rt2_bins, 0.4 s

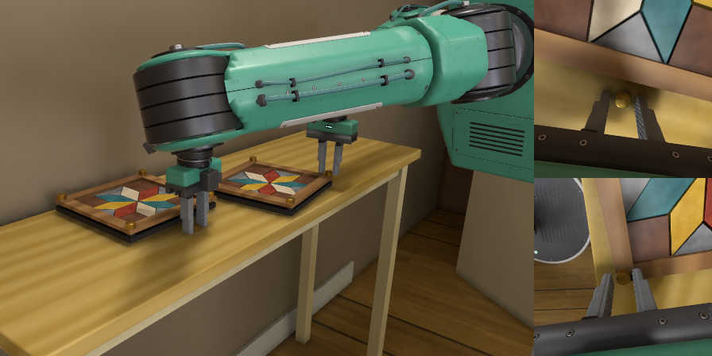R 453 -20 910, 0 0 -100, 98 20 0, 25. L 500 368 874, 0 0 -100, 16 -99 0, 32. Base. Camera -171 976 1280, 60 -73 -33, -76 -64 4

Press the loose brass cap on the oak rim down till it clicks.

0 128 128 133 128 128 128 197 128 128 128 128 128 128 181 128 128 128
